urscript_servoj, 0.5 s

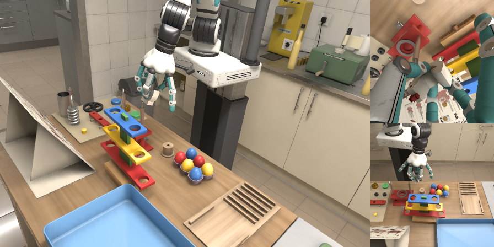R joints -40 14 112 -18 49 47, 488 277 263, 24 -11 -96, 97 8 23, 21, tips 0 -19 146, 90 -29 144, 10 15 146, -11 15 146, -96 -31 142. Torso joints 771. Base. Camera 876 994 657, -52 -68 -52, -83 56 9
servoj([-0.6900, 0.2481, 1.9482, -0.3223, 0.8506, 0.8265])
rq_move(222)
set_thumb([0.000, -0.019, 0.146])
set_index([0.090, -0.029, 0.144])
set_middle([0.010, 0.015, 0.146])
set_ring([-0.011, 0.015, 0.146])
set_little([-0.096, -0.031, 0.142])
set_torso([0.771])
set_base([0.000, 0.000, 0.0000])

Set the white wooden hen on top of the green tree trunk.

servoj([-0.7117, 0.4095, 1.6743, -0.4641, 0.8360, 0.9196])
rq_move(246)
set_thumb([0.000, -0.009, 0.141])
set_index([0.090, -0.029, 0.145])
set_middle([0.010, 0.007, 0.143])
set_ring([-0.011, 0.006, 0.142])
set_base([0.000, 0.000, 0.0001])
